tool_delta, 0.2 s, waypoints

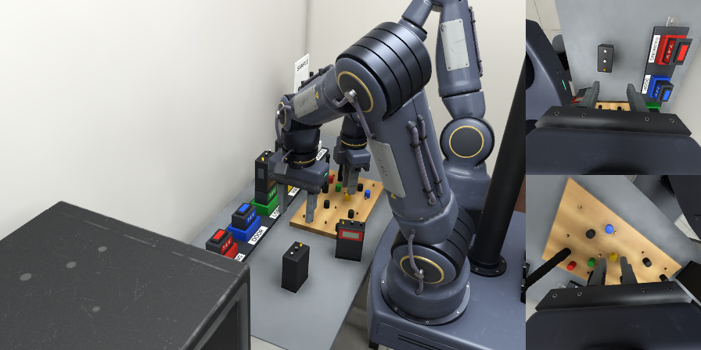R 224 704 1108, 0 100 0, 23 0 -97, 26. L 72 607 858, 0 100 0, -87 -1 50, 50. Base. Camera 763, 0 52 86, 100 -1 0

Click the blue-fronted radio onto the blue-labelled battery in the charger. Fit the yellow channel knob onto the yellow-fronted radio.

R501500500 L535479527500500501500 B500500500
